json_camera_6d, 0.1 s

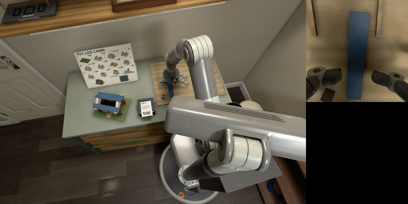R 137 -143 1274, 7 45 89, 99 -13 -2, 45, tips 0 -35 158, 30 123 159, 0 33 160, -30 125 157. Base. Camera 1137, -7 -45 -89
{"arm": {"position": [0.137, -0.143, 1.274], "rotation": [-0.103, -0.882, 0.460, 0.992, -0.126, -0.018], "gripper": 0.045, "thumb": [0.000, -0.035, 0.158], "index": [0.030, 0.123, 0.159], "middle": [0.000, 0.033, 0.160], "ring": [-0.030, 0.125, 0.157]}, "base": [0.000, 0.000, 0.000]}

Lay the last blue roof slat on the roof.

{"arm": {"position": [0.137, -0.141, 1.276], "rotation": [-0.106, -0.884, 0.455, 0.992, -0.128, -0.018], "gripper": 0.046, "thumb": [0.000, -0.035, 0.158], "index": [0.030, 0.125, 0.156], "middle": [0.000, 0.034, 0.160], "ring": [-0.030, 0.125, 0.157]}, "base": [0.000, 0.000, 0.000]}
